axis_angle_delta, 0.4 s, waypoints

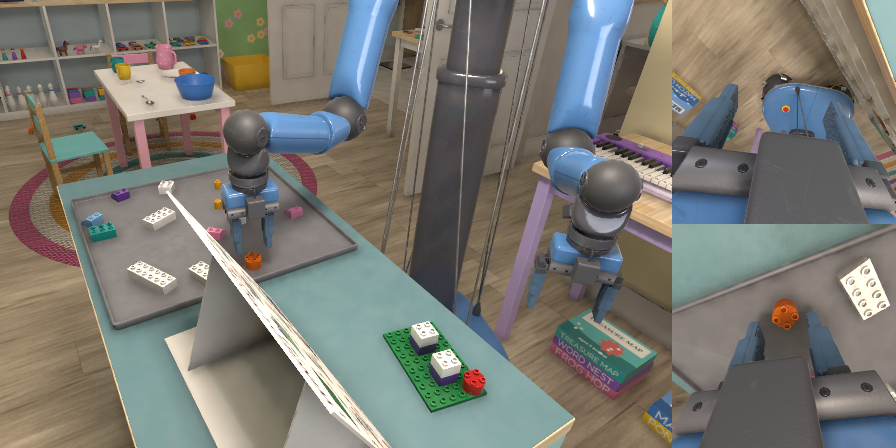R 497 -336 862, 0 0 -100, 64 -77 0, 47. L 491 228 866, 0 0 -100, 0 -100 0, 94. Base. Camera 1198 21 1394, -82 -23 -53, -29 96 4

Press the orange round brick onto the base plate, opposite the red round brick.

right position: 0.0 -0.2 -3.8
left position: 0.0 0.0 0.0
base: 0.0 0.0 0.0
